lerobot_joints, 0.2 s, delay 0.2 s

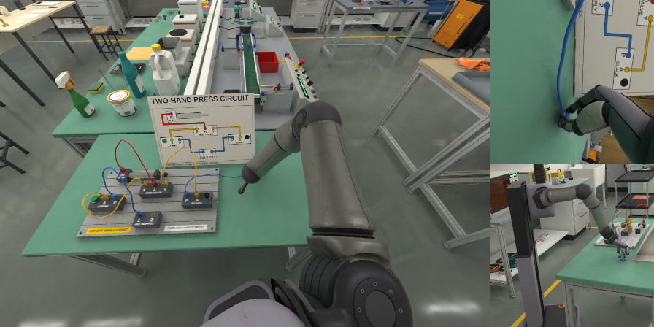R joints 108 29 16 99 35 51 -82, 521 -299 12, -2 -56 -83, 100 -3 0, 5, tips 12 24 105, 14 46 106, 5 37 62, -8 34 55. Torso joints 822. Base. Camera 119 -35 668, 56 -27 -79, -44 -90 0
{"j1.pos": 108.1, "j2.pos": 29.1, "j3.pos": 16.3, "j4.pos": 98.9, "j5.pos": 35.3, "j6.pos": 51.4, "j7.pos": -81.8, "grip.pos": 6, "thumb_x.pos": 12.1, "thumb_y.pos": 23.6, "thumb_z.pos": 105.4, "index_x.pos": 13.8, "index_y.pos": 45.8, "index_z.pos": 106.1, "middle_x.pos": 5.2, "middle_y.pos": 36.7, "middle_z.pos": 62.2, "ring_x.pos": -8.3, "ring_y.pos": 34.0, "ring_z.pos": 55.3, "t1.pos": 822.0, "forward.pos": 0.0, "left.pos": 0.0, "turn_left.pos": 0.0}

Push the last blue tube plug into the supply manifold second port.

{"j1.pos": 117.3, "j2.pos": 33.7, "j3.pos": 15.7, "j4.pos": 106.0, "j5.pos": 40.3, "j6.pos": 44.2, "j7.pos": -84.7, "grip.pos": 0, "thumb_x.pos": 14.2, "thumb_y.pos": 38.6, "thumb_z.pos": 100.4, "index_x.pos": 15.8, "index_y.pos": 34.9, "index_z.pos": 101.1, "middle_x.pos": 5.2, "middle_y.pos": 36.8, "middle_z.pos": 56.9, "ring_x.pos": -8.3, "ring_y.pos": 34.0, "ring_z.pos": 51.2, "t1.pos": 822.0, "forward.pos": 0.0, "left.pos": 0.0, "turn_left.pos": 0.0}
